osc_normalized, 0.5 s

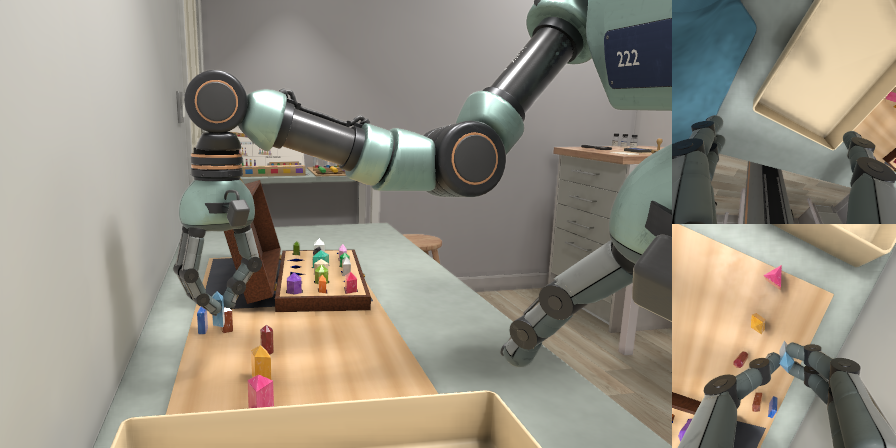R 598 -144 117, 2 3 -100, 92 39 4, 5, tips 0 -12 145, 12 11 146, -12 11 146. L 364 282 189, 0 -26 -97, 50 -84 23, 126, tips 0 75 145, 12 -74 147, -12 -74 147. Base. Camera 566 505 348, -17 -96 -21, -99 17 0

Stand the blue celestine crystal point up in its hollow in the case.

[-0.392, -0.607, 0.004, 0.035, -0.149, -0.267, 1.00, 0.000, 0.000, 0.000, 0.000, 0.000, 0.000, 0.000, 0.000, 0.000, 0.000, -0.002, 0.001, 0.000, 0.000, 0.000, -1.00, 0.000, 0.000, 0.000, 0.000, 0.000, 0.000, 0.000, 0.000, 0.000, 0.000, 0.000, 0.000]
